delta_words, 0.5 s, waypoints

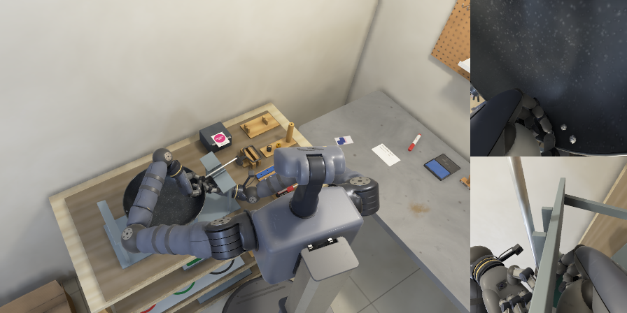R -110 1301 878, -77 -40 -49, -59 16 79, 0, tips 18 36 106, 19 54 108, 6 44 68, -10 41 60, -21 40 55. L -106 1296 872, 80 50 33, 9 -64 76, 0, tips 18 -35 106, 19 -53 108, 6 -43 71, -10 -40 63, -21 -39 57. Base. Camera 1478, 1 78 62, 100 -2 0

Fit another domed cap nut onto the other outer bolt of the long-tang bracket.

R left 1 up 2 near 1 tipaway 0t500502499i500498499m500500501r500500500l501499502 L down 2 tipaway 22 cw 13 tipleft 10t500498499i501503499m500500498r500499498l500499498 B500500500
